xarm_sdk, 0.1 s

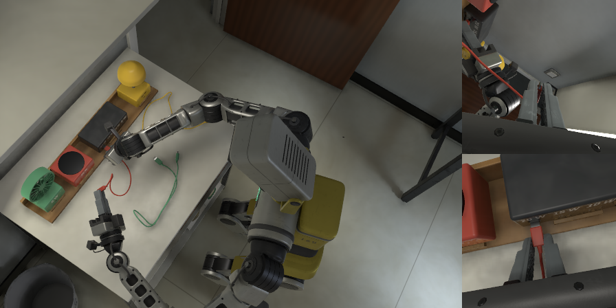R 627 -90 38, 50 -14 -85, -26 -97 0, 15. L 562 117 199, 58 -80 14, 30 37 88, 7. Base. Camera 214 473 1516, 0 -42 -91, -96 -27 12
right.set_servo_cartesian([627.0, -90.1, 37.7, 179.9, -31.5, -15.0])
right.set_gripper_position(114)
left.set_servo_cartesian([561.5, 116.9, 199.1, 80.9, 27.1, 31.5])
left.set_gripper_position(52)
base.move(0.0, 0.0, 0.0)

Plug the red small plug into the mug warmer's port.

right.set_servo_cartesian([631.9, -91.8, 37.7, 179.9, -31.6, -15.0])
right.set_gripper_position(0)
left.set_servo_cartesian([561.6, 116.9, 199.0, 80.9, 27.1, 31.5])
left.set_gripper_position(0)
